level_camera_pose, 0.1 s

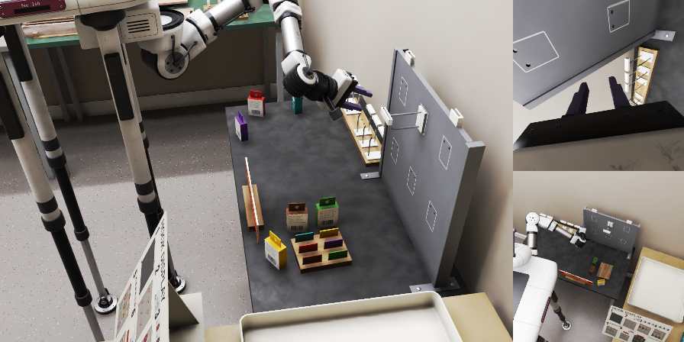R 253 753 1243, 79 50 35, -51 86 -6, 38. Base. Camera 1769, -3 62 78, 100 5 0
R563688561579550535449586494038 B500500500

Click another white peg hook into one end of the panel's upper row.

R564694574570561538438577490038
